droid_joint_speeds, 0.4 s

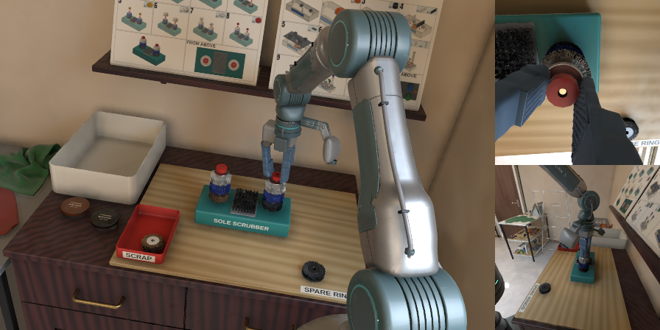R joints -12 41 90 -3 51 -141, 619 116 174, -2 -5 -100, -41 -91 5, 27. Torso joints 330. Camera -409 270 855, 84 -5 -54, 1 -99 11

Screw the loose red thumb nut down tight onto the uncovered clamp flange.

[0.00, -0.01, 0.02, 0.13, 0.03, 1.95, 1.00, 0.000]
